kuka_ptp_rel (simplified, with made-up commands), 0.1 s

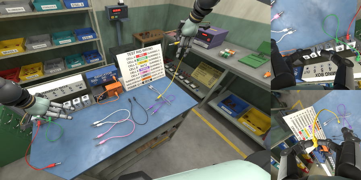R joints 133 44 -119 77 -76 19 -54, 677 -360 1263, 41 5 -91, -91 6 -41, 7, tips 0 -15 129, 23 77 145, 0 10 131, -23 85 142. L joints 121 67 -121 121 -73 1 41, 490 342 1038, 21 -4 -98, 18 98 -1, 21, tips 0 21 129, 23 -103 129, 0 -18 131, -23 -103 129. Torso joints 789. Base. Camera 134 -15 1516, 68 -13 -72, -19 -98 0

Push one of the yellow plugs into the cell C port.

R: PTP_REL {A1 1.49, A2 -0.66, A3 -0.89, A4 -1.29, A5 0.11, A6 0.66, A7 0.52}
R: GRIP(0.0)
L: GRIP(21.2)
